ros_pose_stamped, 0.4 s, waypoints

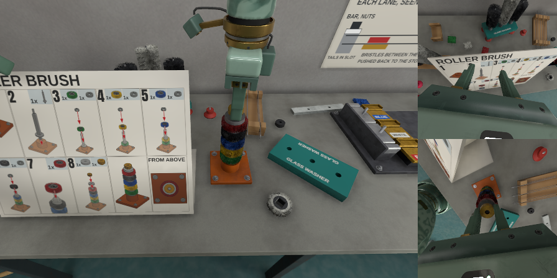R 518 -53 197, 1 0 -100, 99 -16 1, 28. L 481 317 303, 51 -16 -84, -29 -96 0, 55. Base. Head 0 46. Camera 218 0 418, 70 0 -72, 0 -100 0
right_pose: {position: {x: 0.5177, y: -0.0533, z: 0.1967}, orientation: {x: 0.760, y: 0.649, z: 0.004, w: 0.001}}
right_gripper: {position: 0.0284}
left_pose: {position: {x: 0.4807, y: 0.3172, z: 0.3035}, orientation: {x: 0.950, y: -0.139, z: 0.276, w: 0.042}}
left_gripper: {position: 0.0551}
base: {forward: 0.0000, left: 0.0000, turn_left: 0.000}
head: {pan: 0.002, tilt: 0.800}

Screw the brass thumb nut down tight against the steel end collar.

right_pose: {position: {x: 0.5179, y: -0.0533, z: 0.1962}, orientation: {x: 0.961, y: 0.277, z: -0.002, w: -0.002}}
right_gripper: {position: 0.0244}
left_pose: {position: {x: 0.4810, y: 0.3168, z: 0.3031}, orientation: {x: 0.950, y: -0.142, z: 0.276, w: 0.043}}
base: {forward: 0.0003, left: 0.0009, turn_left: 0.000}
head: {pan: 0.000, tilt: 0.799}
